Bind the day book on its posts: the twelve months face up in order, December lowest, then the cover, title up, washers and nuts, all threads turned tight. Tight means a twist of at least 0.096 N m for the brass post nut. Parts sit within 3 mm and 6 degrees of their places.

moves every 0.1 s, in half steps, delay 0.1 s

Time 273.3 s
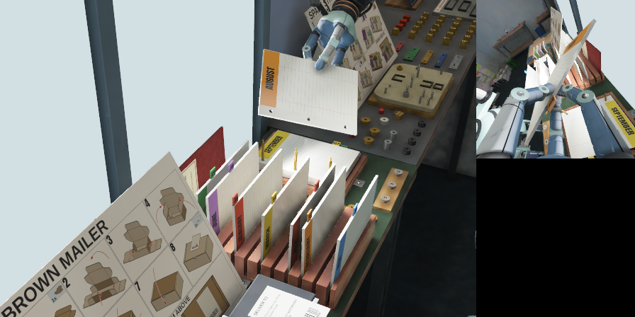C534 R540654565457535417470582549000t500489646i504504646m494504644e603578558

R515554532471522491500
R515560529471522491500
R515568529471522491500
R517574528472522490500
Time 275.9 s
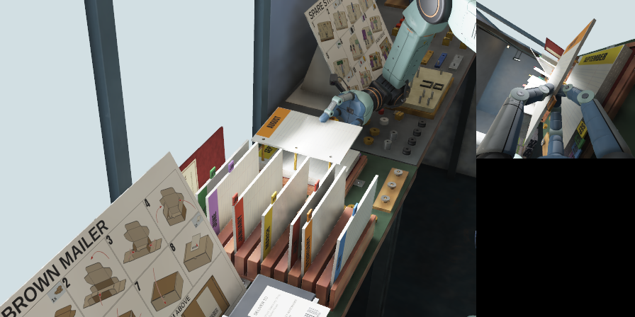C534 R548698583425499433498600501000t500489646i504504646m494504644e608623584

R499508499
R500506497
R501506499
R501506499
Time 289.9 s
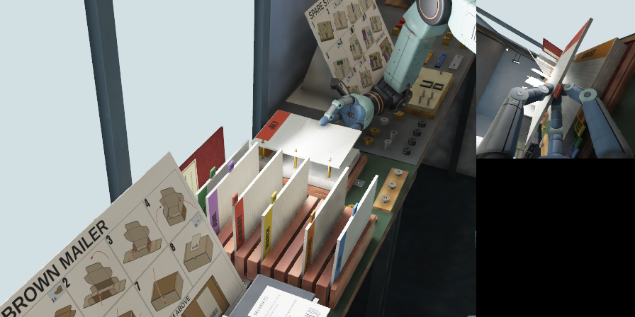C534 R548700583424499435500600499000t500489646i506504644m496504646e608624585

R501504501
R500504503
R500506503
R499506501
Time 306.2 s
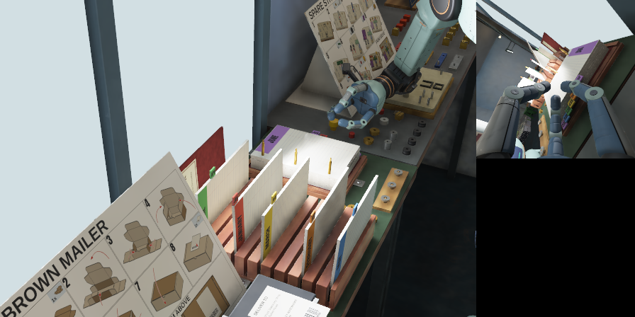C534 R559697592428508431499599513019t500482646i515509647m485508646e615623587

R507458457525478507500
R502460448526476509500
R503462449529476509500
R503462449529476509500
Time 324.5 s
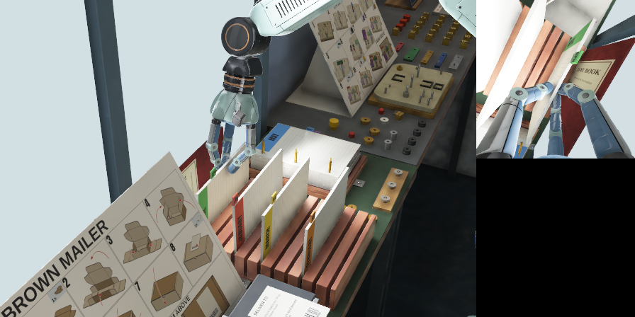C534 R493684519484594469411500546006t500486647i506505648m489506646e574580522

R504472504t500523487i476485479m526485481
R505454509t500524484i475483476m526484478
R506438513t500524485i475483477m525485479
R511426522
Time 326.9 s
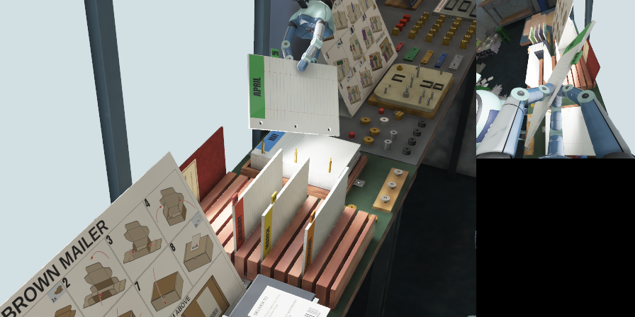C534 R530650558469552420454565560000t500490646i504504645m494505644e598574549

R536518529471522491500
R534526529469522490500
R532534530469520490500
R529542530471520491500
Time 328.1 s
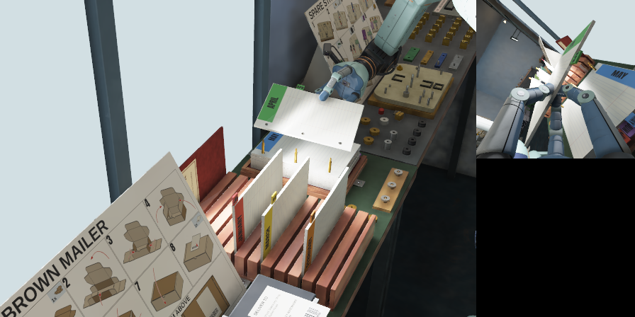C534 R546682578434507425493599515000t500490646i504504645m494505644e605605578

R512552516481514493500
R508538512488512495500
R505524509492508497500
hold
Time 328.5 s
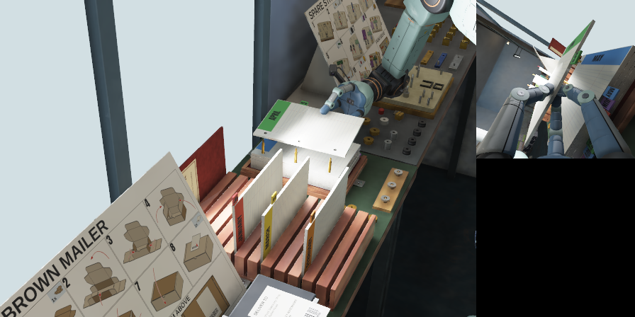C534 R548692582427500432499600502000t500490646i504504645m494505644e608617583

R500502500
hold
hold
R499506501499502501500
R498512504499504501500
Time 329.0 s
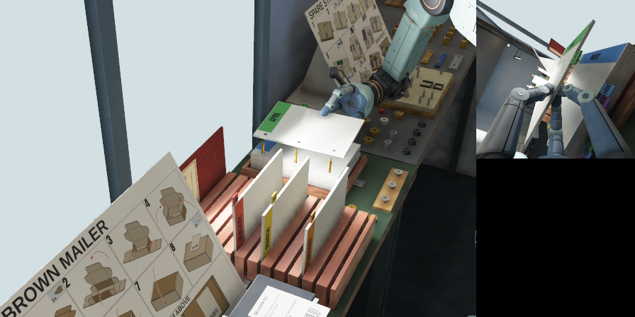C534 R548693582427500432499600501000t500490646i504504645m494505644e608618583

R498512504499504501500
R498510504500504503500
R500512503
R500514500
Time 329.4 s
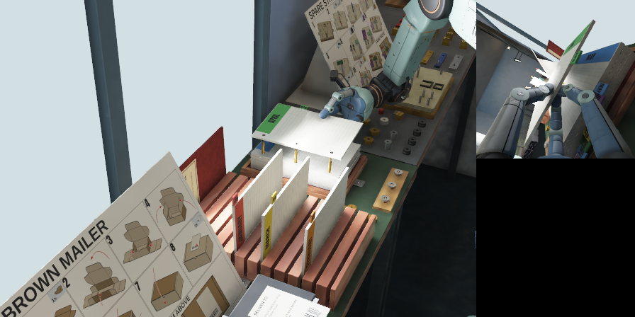C534 R548695583425498434498600500000t500490646i504504645m494505644e608621584

R500514500
R500512500
R500510500
R497510500
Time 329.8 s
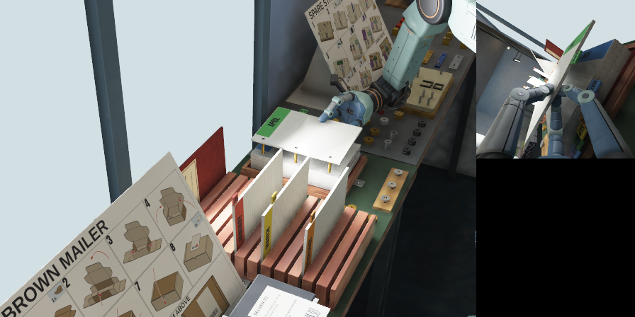C534 R548698583425498434497600500000t500490646i504504645m494505644e608624584

R499508499
R500506497
R501506499
R503506500
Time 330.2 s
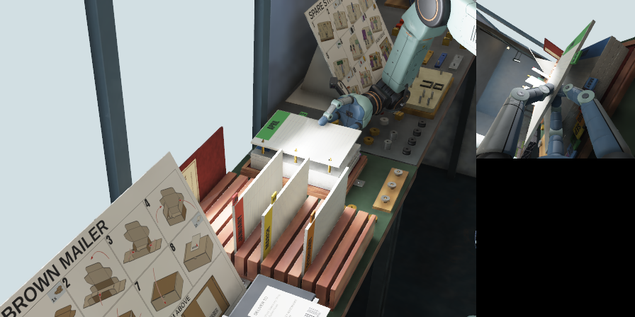C534 R548700583425498434497600500000t500490646i504504645m494505644e608626585

R503504500501500499500
R501502501
R500500503503500497500
R500500503506500498500
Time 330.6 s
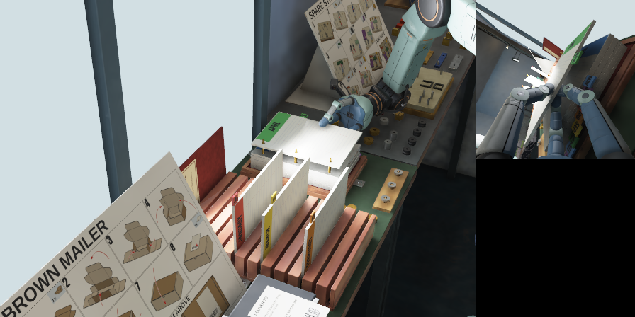C534 R548701583425499434498600501000t500489646i504504645m494504644e608625585

R499500501
R497500500504500499500
R499500499506500498500
hold
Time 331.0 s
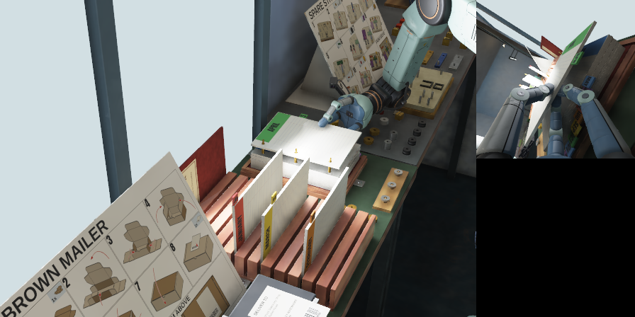C534 R548701583424503435500600505000t500490646i504504645m494505644e608624584

R500500497501500499500
R500500500
hold
hold
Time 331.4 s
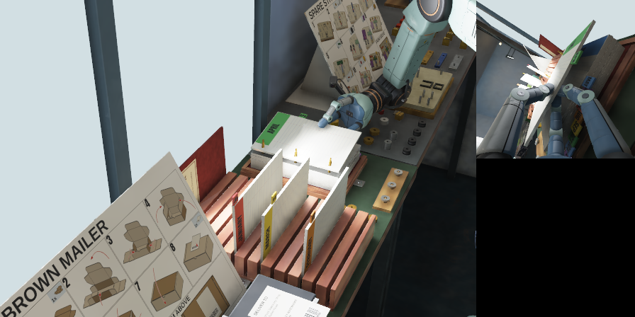C534 R548701583424505435501600506000t500490646i504504645m494505644e608622584

hold
R500498500501500499500t500512494i486491490m513492491
R500496500t500499500i499500500m501500500
Rt500498500i502501500m498501500
Rt500496500i503502500m497502500
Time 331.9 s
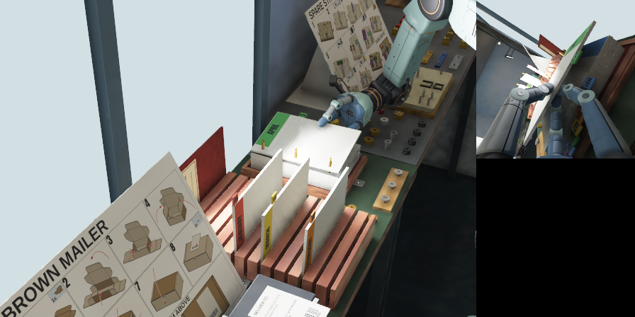C534 R548701583425506435502600507003t500487647i505505646m493505645e608621584

Rt500495499i507504500m496502500
R501500501t500495500i508503500m495502501
R509498510t500498500m495502501
R519498521m495502501
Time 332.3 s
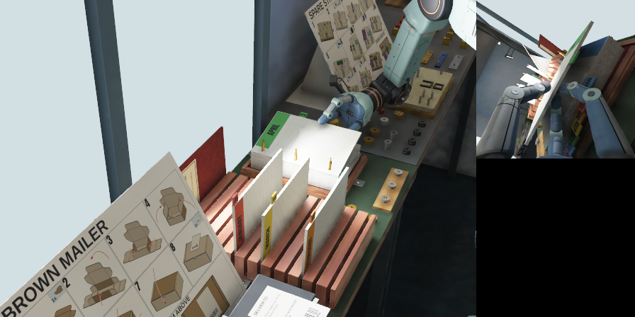C534 R548701583425506435502600507015t500482646i512508646m489508645e608621584

R525498528i502500501m497501501
R529496530
R531488532
R529480530503500500500
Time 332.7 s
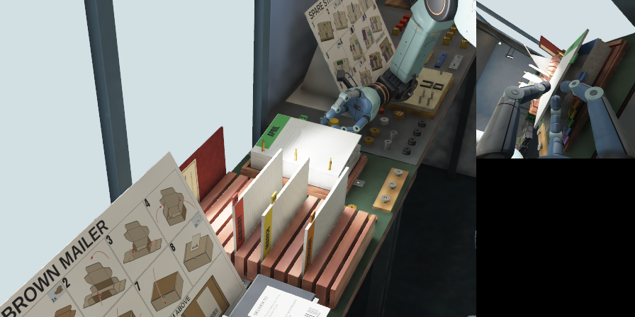C534 R554700589425506435502600507019t500482646i515509647m485509647e612623586

R523466517508494503500
R515456502515488505500
R501456483522482507500
R486460467526478509500
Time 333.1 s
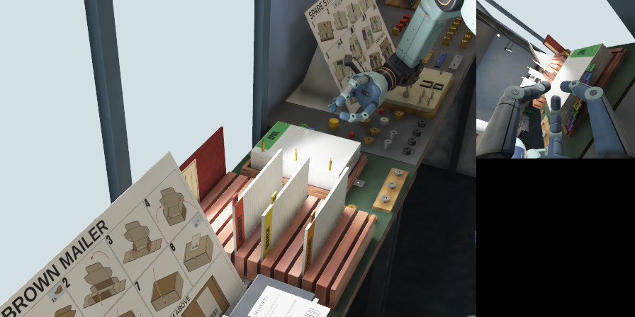C534 R558692592428510431498599516019t500482646i515509647m485509647e615617586

R480464459528476507500
R483464459529476509500
R484464461529476509500
R483464459529476509500
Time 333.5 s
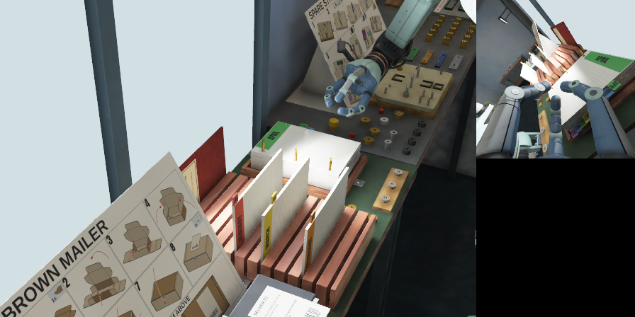C534 R555684583440522423487592536019t500482646i515509647m485509647e611605580

R481466458528476507500
R481466458528476507500
R481466458529476509500
R482466455529476509500
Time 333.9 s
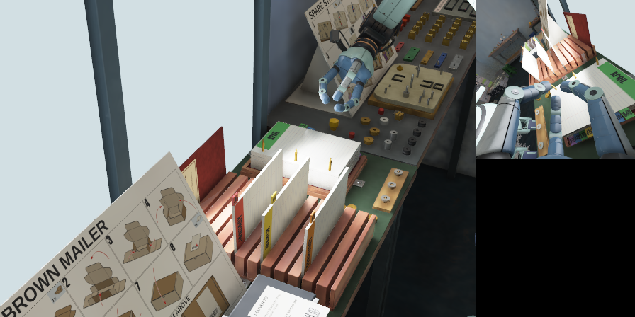C534 R551677573453536420474581552019t500482646i515509647m485509647e606593571

R482470452528476507500
R479472449529476509500
R476476446529478509500
R474478443528478507500
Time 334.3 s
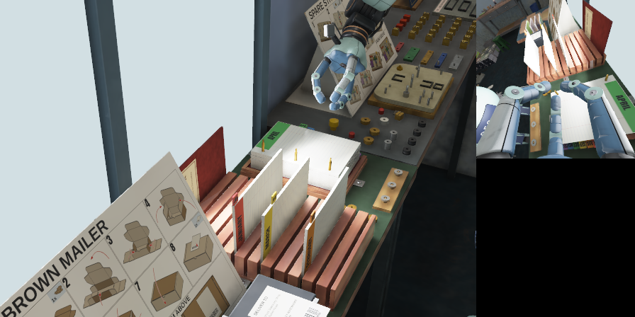C534 R547671562464551422459566563019t500482646i515509647m485509647e603580560

R474482440528476507500
R473486439529476509500
R473488436529476509500
R472488432529478509500
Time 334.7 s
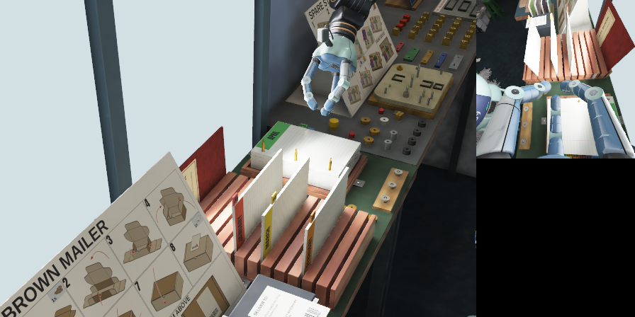C534 R541668549473566430444549567019t500482646i515509647m485509647e601570547

R472490432529478509500
R470490433526476509500
R469490431528476507500
R470492430529478509500
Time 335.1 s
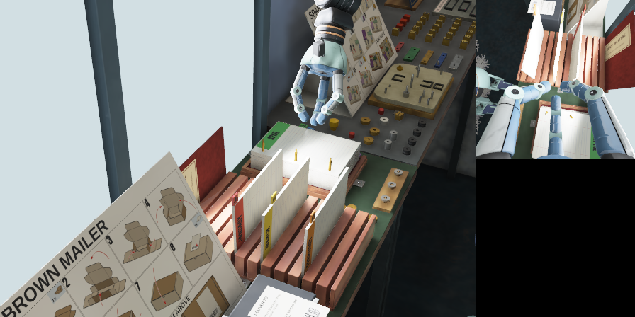C534 R535666534480578441429530564019t500482646i515509647m485509647e601562533

R470492430529478509500
R470496430528478510500
R468512427526478509500
R468528427525478507500
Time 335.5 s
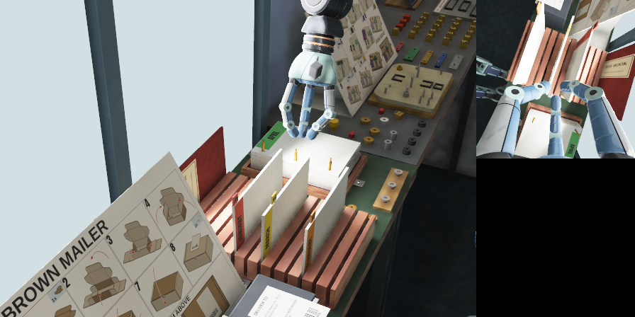C534 R529666519483589457418511555019t500483646i515509647m485509647e603557522

R470536436521484506500
R476536452515490505500
R485530468508492503500
R491520481504496502500
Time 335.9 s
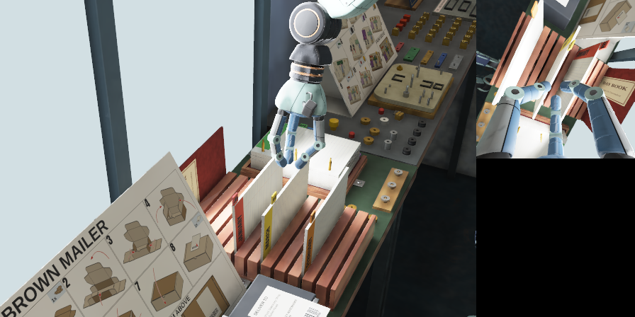C534 R523673506484594468412501547019t500483646i515509647m485509647e598558515

R495508491501498501500
hold
R500500500
hold
R500502500
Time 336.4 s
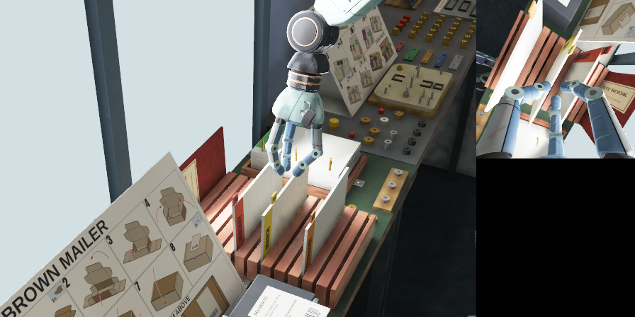C534 R522675504484594469411500545019t500483646i515509647m485509647e596559514

R503512500
R504522499
R503528500
R500532500t500504500i495497500m504497500
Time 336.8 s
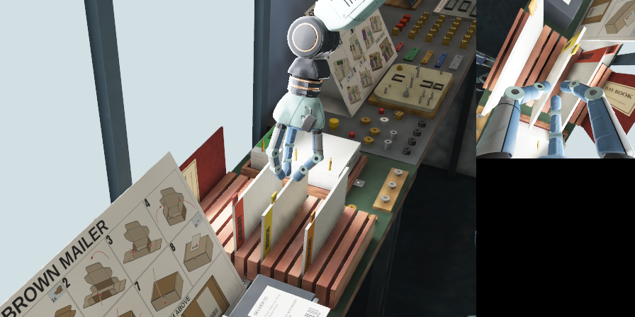C534 R522679504484594469411500545019t500483646i515509647m485509647e595560514

R500528500
R500520500t500504500i495497500m504497500
R500510500t500504500i495497499m505497499
R500506500t500505500i495497499m505498500
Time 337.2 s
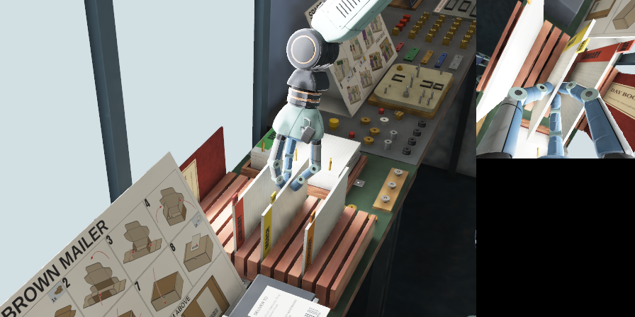C534 R522684504484594469411500545010t500486646i510506647m488506647e592562515

Rt500499500i495497500m505498500
Ri495496500m499500500
Rt500507497i494495496m505496496
Rt500517492i484490487m517490488
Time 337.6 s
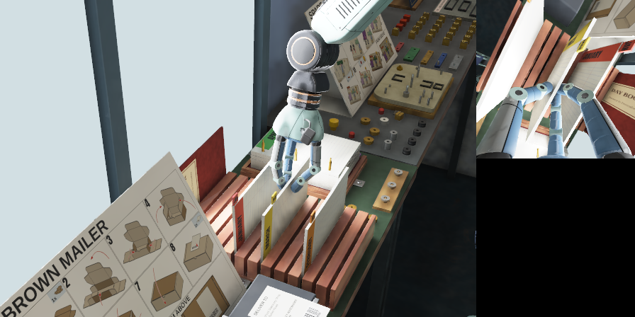C534 R522684504484594469411500545005t500485647i506504648m491505647e591563515

R501498501t500525486i475485477m526485479
R501486501t500525485i474483475m527484477
R503470503i474483476
R504452507
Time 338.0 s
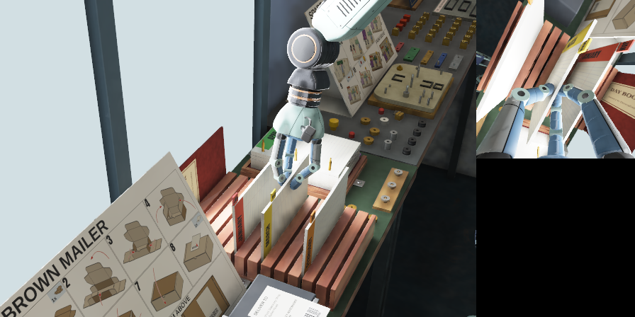C534 R522682505484594469411500545000t500490646i504505646m494505645e592562515

R506440513
R511428525
R519422537
R524424548495504497500
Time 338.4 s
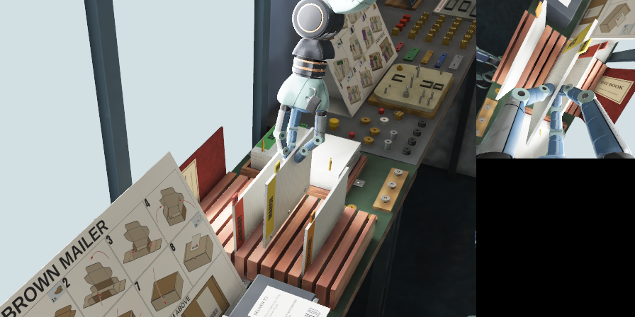C534 R525668509484594469411499545000t500490646i504505646m494505645e600557515

R522432558488510495500
R516458558478516493500
R514486555472520490500
R512496553471522491500
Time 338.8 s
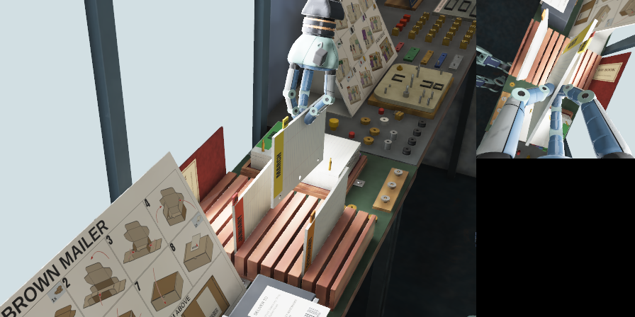C534 R529656520484590459415509553000t500490646i504505646m494505645e608554517

R511498552471522491500
R512498550469522490500
R512498550471522491500
R512498550472522490500
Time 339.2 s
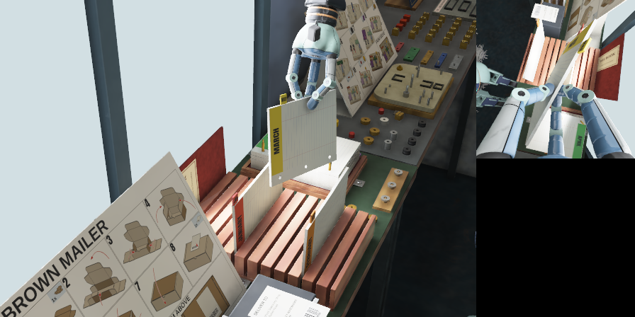C534 R532655531482580442426528562000t500490646i504505646m494505645e604558526

R512498550471522488500
R512498550469520490500
R512498550471522491500
R512498550471522491500
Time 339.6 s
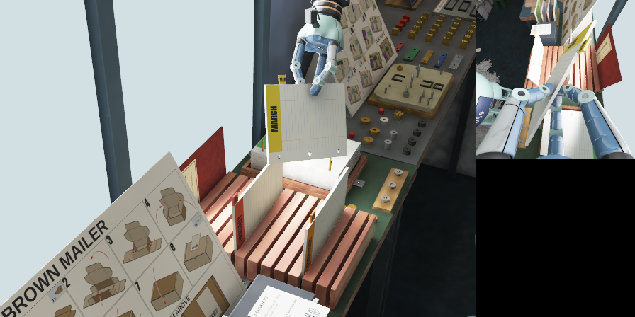C534 R534654542477567429440547564000t500490646i504505646m494505645e602564537

R512498550471522491500
R511498549471522491500
R513498548471522491500
R514504549469522490500
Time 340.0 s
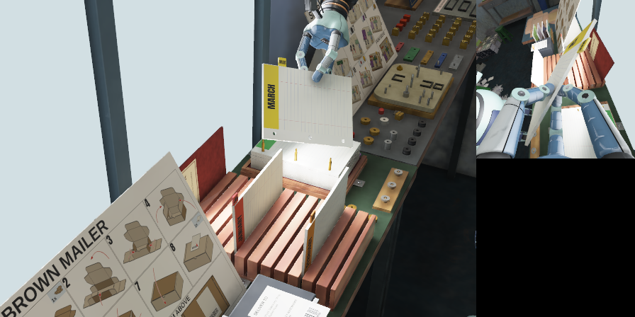C534 R537653553468552421454565561000t500490646i504505646m494505645e602570547

R514510546469522490500
R514518543471522491500
R514526541471522491500
R515538538471522491500
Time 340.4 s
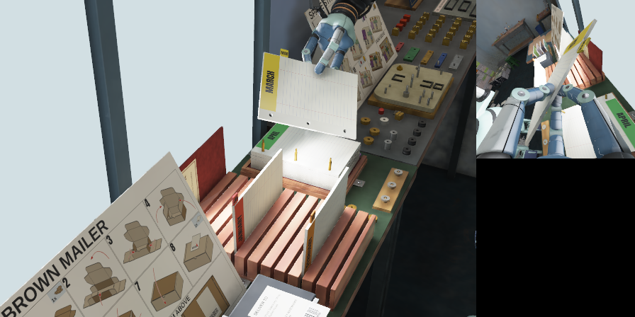C534 R540655564458536417469581550000t500490646i504505646m494505645e602578557

R513546536471522491500
R515556532471522491500
R517566531471522491500
R517574531471522491500
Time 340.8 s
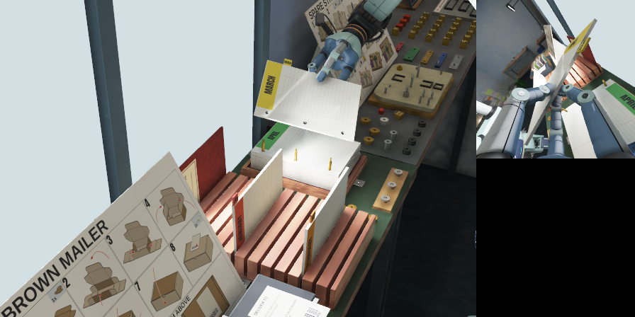C534 R543666571446520418482592534000t500490646i504505646m494505645e603589568

R517576528471522491500
R515576526472522490500
R514574525472520490500
R514564522476518491500
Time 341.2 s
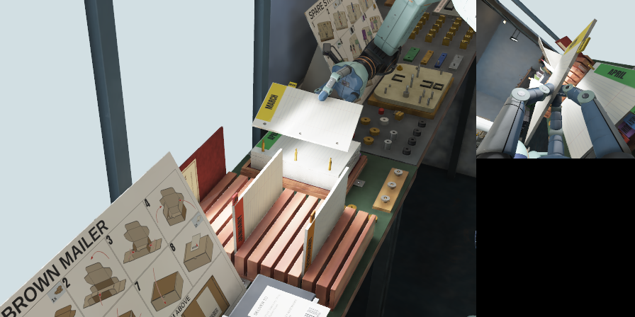C534 R546682578434507425493599515000t500490646i504505646m494505645e605605578

R513554518481516493500
R508536512486510496500
R504522507492506497500
R501510504496504498500
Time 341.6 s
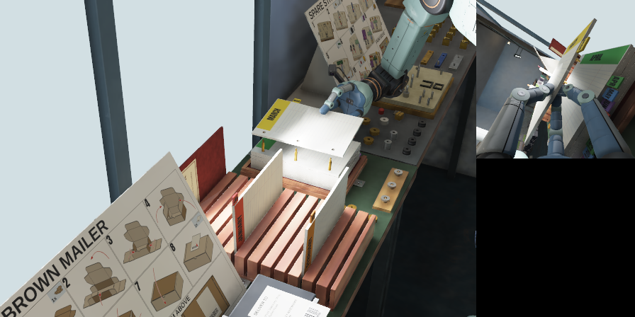C534 R548692582427500431498600502000t500490646i504505646m494505645e607617583

hold
hold
R500506500
R500512500501502501500
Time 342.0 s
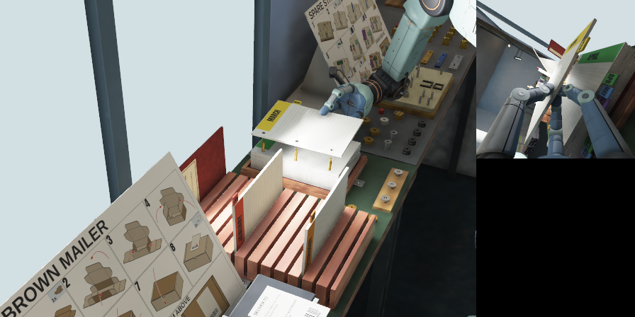C534 R548693582427499432499600501000t500490646i504505646m494505645e608619583

R500512500
R501510501499500501500
R501512501
R500514500
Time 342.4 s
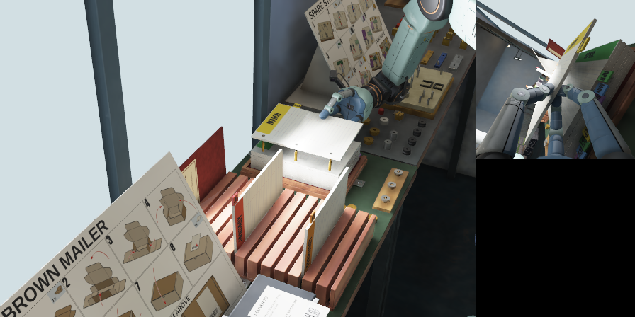C534 R548696583426499433498600500000t500490646i504505646m494505645e608621584

R499514499
R500512500
R499510501
R499510501
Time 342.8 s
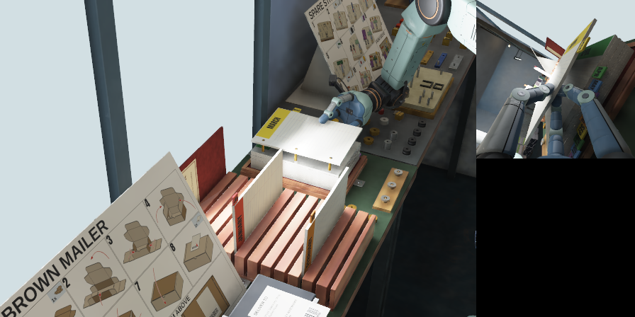C534 R548699583426498433498600500000t500490646i504505646m494505645e608624584

R499506499501500499500
R500502497
R502500496504500499500
R501500499504500499500
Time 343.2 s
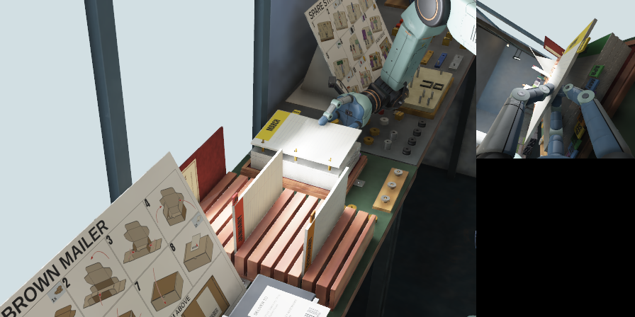C534 R548700582426500433498600501000t500490646i504505646m494505645e607625584

R503500500504500499500
R501500501506500498500
R500500503506500498500
R497498503504500499500
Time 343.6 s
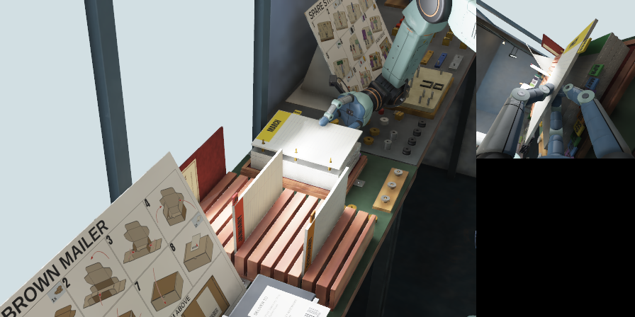C534 R548700583426504433500600506000t500490646i504505646m494505645e608623584

R497500500503500497500
R499500499504500496500
R499498499506500498500
R500498497504500499500
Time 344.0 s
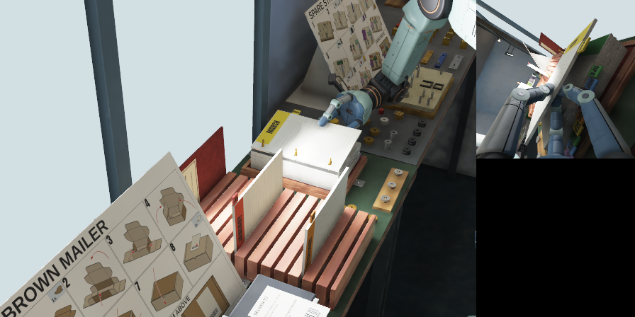C534 R548700582426507433502600509000t500490646i504505646m494505645e608621584

hold
hold
R500500500
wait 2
R500498500t500512494i486491490m514491491
Rt500501500i499500500m501500500
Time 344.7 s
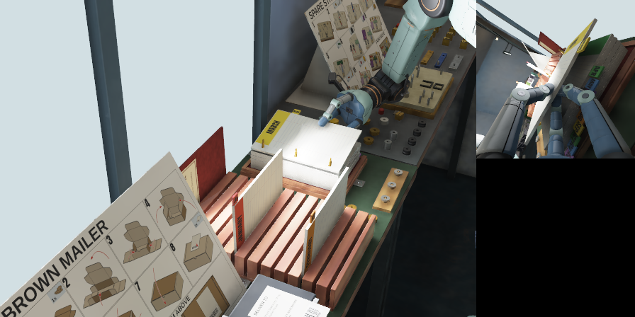C534 R548700582426509433502599510000t500490646i504505646m494505645e608619583

R500498500t500498500i502501500m498501500
Rt500496500i503502500m497502500
Rt500494499i507503499m494502500
R501500501t500494499i507503500m494502500
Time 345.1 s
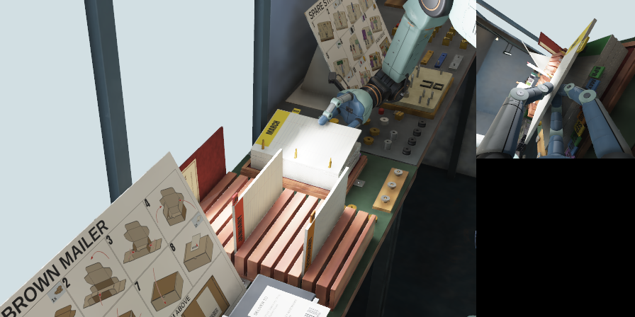C534 R548699582426508433502599510006t500487647i507506646m492507646e608619583

R509500510t500497500i507502501m495501501
R519498521i504501501m496501501
R525496528t500501500
R528496531t500501500i501500500
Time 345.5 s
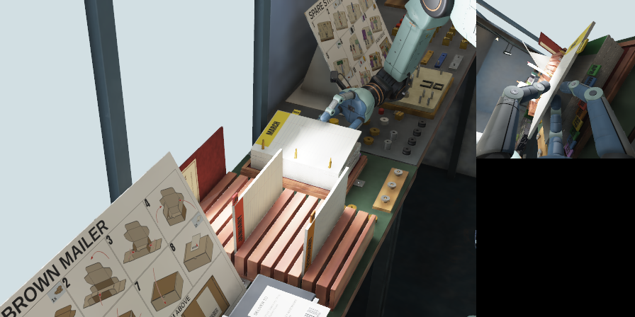C534 R550699585426508433502599510018t500482646i514509647m486508646e609620584

R528490531
R529482530503500500500
R527466519507494502500
R523456501514488504500
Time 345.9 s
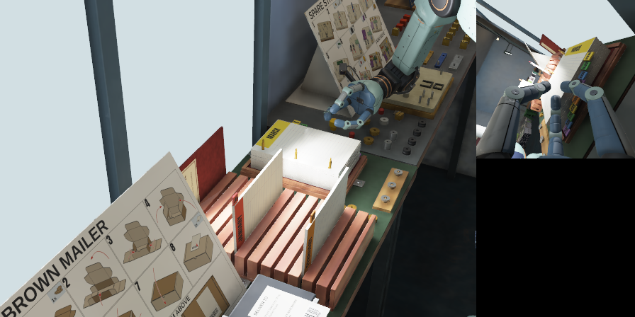C534 R556697591426509433502599511018t500483646i515509647m485509646e614620586

R510458478521484506500
R498462462526478509500
R494466454528476510500
R494466454526476509500
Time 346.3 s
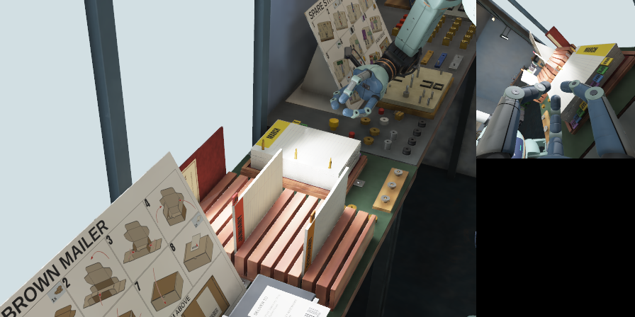C534 R559687586436518426494596528018t500483646i515509647m485509646e613606581

R494466454528476507500
R494466454529476509500
R495466451528476510500
R495466451526476509500
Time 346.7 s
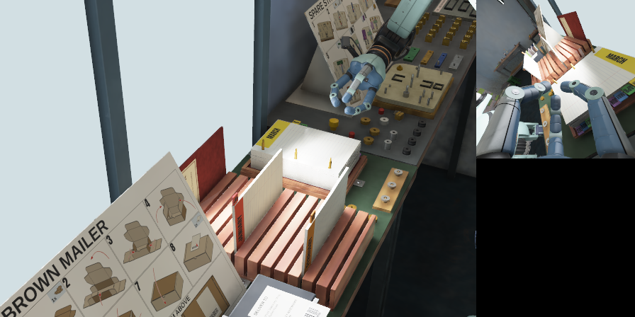C534 R558681577446529421483588544019t500483646i515509647m485509646e610595575

R493468453528476507500
R493470450528476507500
R492470446528476507500
R491474444528476507500
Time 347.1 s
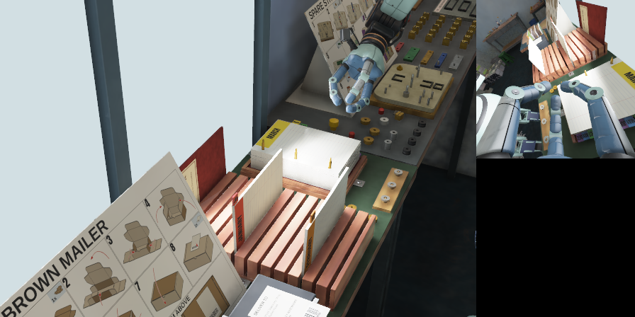C534 R557674566458544420469575558019t500483646i515509647m485509646e607582564

R488476441528476510500
R487480437528478510500
R487482434529478509500
R486484433528476507500
